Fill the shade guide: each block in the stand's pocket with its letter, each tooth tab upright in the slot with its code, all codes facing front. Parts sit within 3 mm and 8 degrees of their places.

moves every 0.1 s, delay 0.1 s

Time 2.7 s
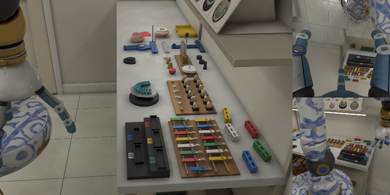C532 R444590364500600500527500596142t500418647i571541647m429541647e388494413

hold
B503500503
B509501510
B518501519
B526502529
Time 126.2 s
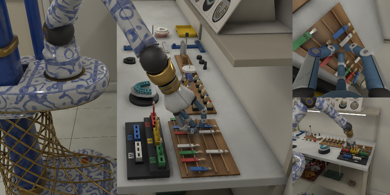C532 R538639437552585499540475412015t500485646i514508647m487507646e458534479

R500506500499501505500
R500506500500501505500
R500507500500500503500
R500507500
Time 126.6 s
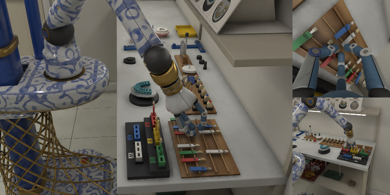C532 R538642437546589499541477412015t500485646i514508647m487507646e462536481

R499505500
R500502500
hold
Rt500502500i497498499m502499500
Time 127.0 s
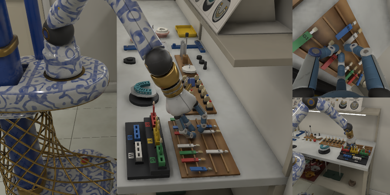C532 R538643437546589498541477412015t500485646i514508647m487507646e462536481

Rt500504500i495497500m504498500
hold
Rt500499500i500499500m501499500
Rt500500499i499499498m503497497
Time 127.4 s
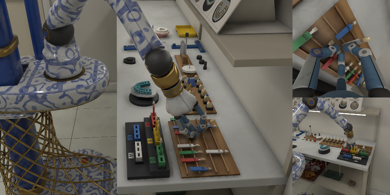C532 R538643437546589498541477412008t500488646i510506647m489507647e463536481

hold
Rt500503500i498499499m504496498
Rm503497499
hold
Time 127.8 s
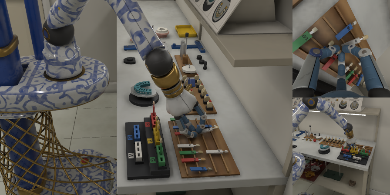C532 R538643437546589498541477412007t500488646i509505645m490507646e463536481

hold
hold
R499495499500499499500
R497488499500497497500
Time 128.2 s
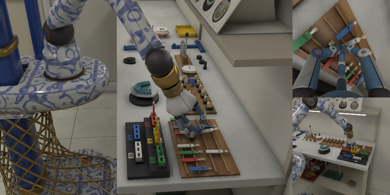C532 R538643437546589499541477412006t500489646i508505645m490507647e462536481

R494485500501495493500m502496498
R492484501502493490500
R489483499503491487500m502496499
R487481499504489485500
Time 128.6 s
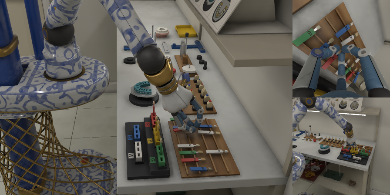C532 R535637437555583504546474415006t500488647i508505645m490507646e451533476

R486480499505489484500
R486480499505489483500
R486481499505490482500
R486482500506491482500
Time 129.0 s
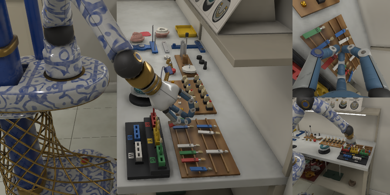C532 R530628437571568518551467421006t500488647i508505645m490507647e437534468

R486483501507492482500
R486484502508493481500
R486485502508495481500
R486486502508496481500
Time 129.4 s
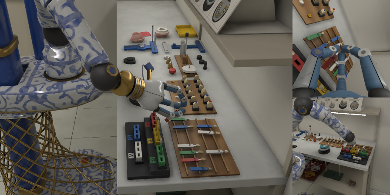C532 R524620438584545531550461423006t500488647i508505645m490507647e426539460

R486488504508498481500
R486490505508500480500
R486491505508501481500
R486492504507502481500
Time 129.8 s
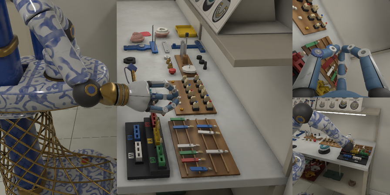C532 R519614440592518535539456419006t500488647i508505645m490507647e416546454

R487494504507504481500
R487497504508506482500
R487499504508507483500
R487501503507508483500
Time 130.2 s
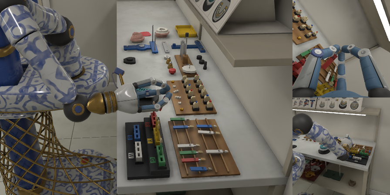C532 R513611441595490529522457412006t500488647i508505645m490506647e406557449

R488504503506510483500
R489509503505511484500
R490513503504511485500
R491515502503510486500
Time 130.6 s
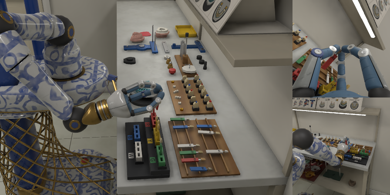C532 R508613442593466513498462408006t500488647i508505645m490506647e399574444

R493515502503508489500e490543494
R495513502502506492500
hold
R500502501500501499500
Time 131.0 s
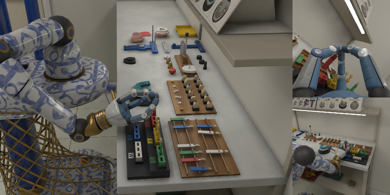C532 R505618442588452501483466407006t500488647i508505645m490506647e396588442

hold
R500500500
R500501500
R499503499502498501500
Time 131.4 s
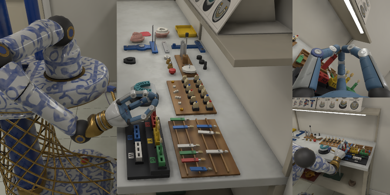C532 R505619442588452501482466408006t500488647i508505645m490506647e396588442

R499505499503497501500
R499505499
R500504500501499500500
R500502500
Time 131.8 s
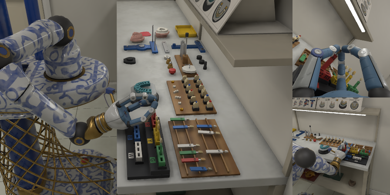C532 R504621442588452502485469406006t500488647i508505645m490506647e396589442

R500502500
R500502500
R500502500
hold
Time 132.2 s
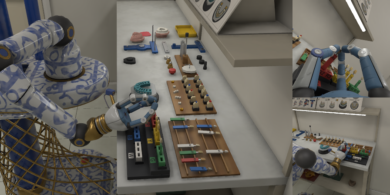C532 R504622442588452502485469406006t500488647i508505645m490506647e397590442

hold
R500500500
hold
R500501500500500501500t500502499m501497499
R501503500500500503500t500501500m500499500
R502506500499500505500t500499500m499500500
R503506500499500506500t500499500i501501500m499501500
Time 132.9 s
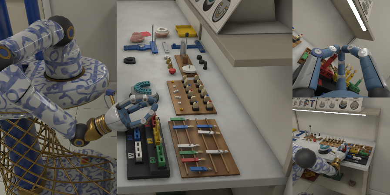C532 R505623442589455502486468406007t500488647i508505645m489507647e397588442

R503504500500500505500t500498500i502501500m498501500
R501502500t500498500i503502500
Rt500498500i501501500
hold
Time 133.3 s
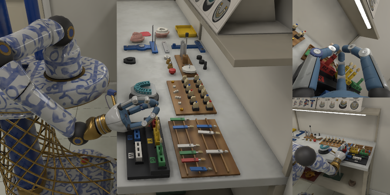C532 R506625442591460502488467406011t500485647i510506645m487508647e397587442

hold
R496500500
R492498499500500501500
R493489498499499504500
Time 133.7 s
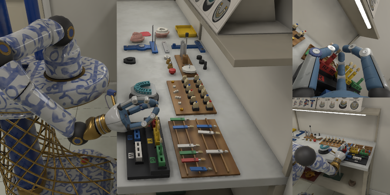C532 R505625442592460502488467406012t500485647i510506645m487508647e396585442

R498479498498498509500i502501501
R505474494498496517500m499500499
R511474489497494524500i503501501
R519479482495494528500i502501501
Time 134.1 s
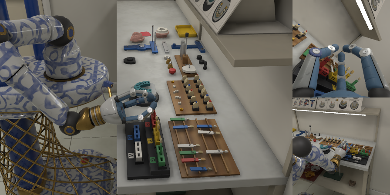C532 R505617440597478507499464407013t500485647i511507645m487508647e398561449

R525486476494494531500
R529496472494496533500
R531504470493498533500
R533513468493500533500
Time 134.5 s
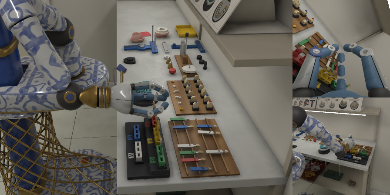C532 R516614430596523516524462411015t500485647i513507646m486508646e416540460

R535521468493502534500
R536529470493504534500
R536533472492506533500
R533534475493507530500
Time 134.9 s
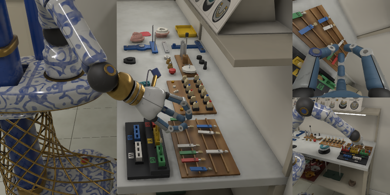C532 R530625417574566510539469413015t500485647i513507646m486508646e443540464

R529531479494506526500
R521526484496505520500
R515521489497504515500
R507513494498503509500
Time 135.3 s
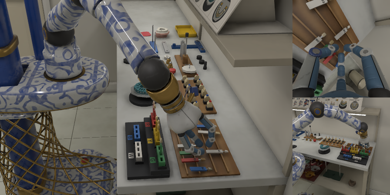C532 R540636408549587501542477412015t500485647i513507646m486508646e464551466

R502507499
hold
hold
hold
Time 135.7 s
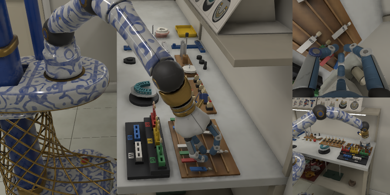C532 R541639407544590499542478412015t500485647i513507646m486508646e466553467

hold
R499501500
hold
hold
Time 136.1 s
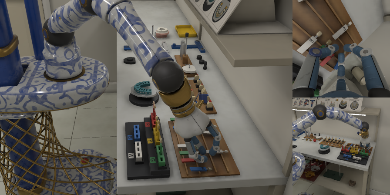C532 R541639407544590499542478412015t500485647i513507646m486508646e466553467

hold
R500504500500500503500
R500508500500500505500
R501511501500500504500
R501509501
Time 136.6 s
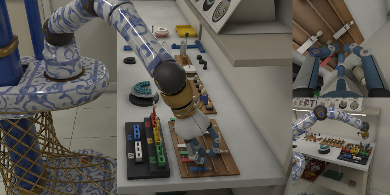C532 R541641407540591499542480412015t500485647i513507646m486508646e468555467

R500506500
hold
Rt500503500i498499500m502499500
Ri497498500m504498500
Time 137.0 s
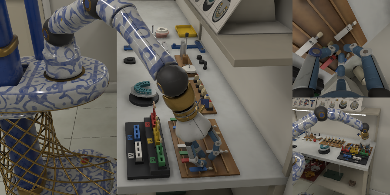C532 R541643407540592499543480412014t500485647i513507646m486508646e469556467

Rt500503500i497498500
Rt500501499i498499498m503498498
Rm502498498
Rt500503499i498499499m503497498
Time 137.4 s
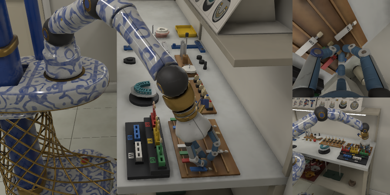C532 R541643407540592499542480412009t500488646i510506645m488508646e469556467

hold
hold
hold
R499494501500498499500
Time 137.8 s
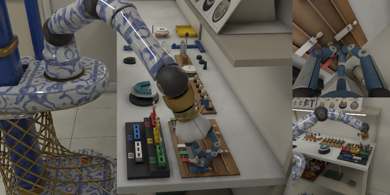C532 R541643407540592499542480412007t500489646i508505645m488508646e469556467

R497488503500497497500
R493483506501495494500
R490482509502492491500m502496499
R486481511504490488500
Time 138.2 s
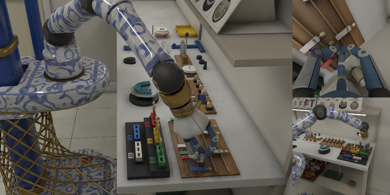C532 R539638409545589502546478414007t500488647i508505645m488508646e462550466

R484479512505489485500
R482478512506489484500
R481479513506489484500
R481481514507490483500
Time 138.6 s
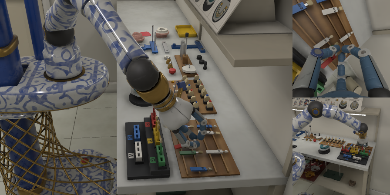C532 R533629415562577515554473420008t500488647i508505645m488507647e448544462

R482482515507492482500
R485483516507493482500
R487484517508494482500
R489486518508495481500
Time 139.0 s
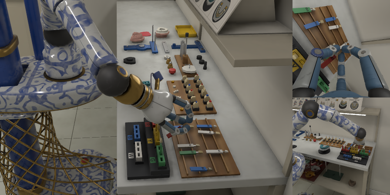C532 R526621422576558528554466423008t500488647i508505645m488507647e434543458

R490487518508497481500
R491489518508499481500
R490490517508500481500
R489492515508502481500
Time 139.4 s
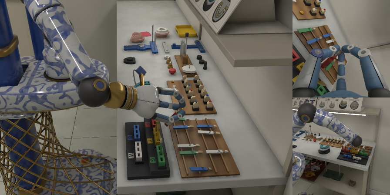C532 R523615430588532535546460421008t500488647i508505645m488507647e423546455

R488494513507503482500
R486495511507505482500
R484497508507506482500
R482499505506507482500
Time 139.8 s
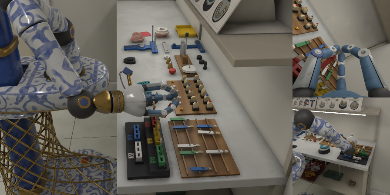C532 R517612435595504531530458414008t500488647i508505645m488507647e412552451

R481501503506508483500
R481505502505510484500
R483508502505510484500
R486511503504510484500
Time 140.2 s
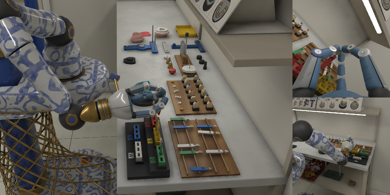C532 R509612435596479517508460409008t500488647i508505645m488507647e401565446

R490514504503510486500
R494514505502508489500
R496512504501506492500
R499507502501503496500
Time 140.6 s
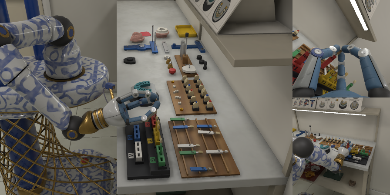C532 R505617436592461504488464407008t500488647i508505645m488507647e397580443

hold
R500500500500500500500
R500500500
hold
R500501501499502500500t500502499m504497498
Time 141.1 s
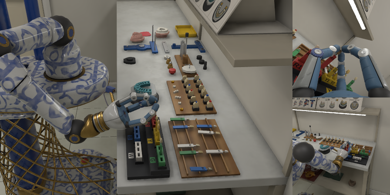C532 R505618437591459502486465408008t500488647i508505645m488507647e397581443

R500501501499504500500
R500502501499504501500
R500502501499504501500
R500502501499505501500
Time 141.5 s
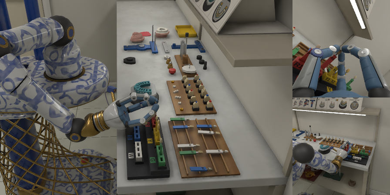C532 R505619437591459497481463409007t500488647i508505645m488507647e396582443

R500501501499504501500
R500502500
R500502500500501500500
R500502500
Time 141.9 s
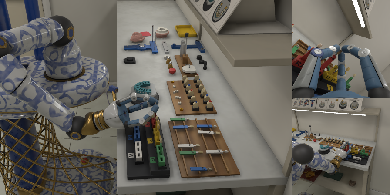C532 R505620437591460494477462410007t500488647i508505645m488507647e395583443

R500502500
R500503500
R500503500
hold
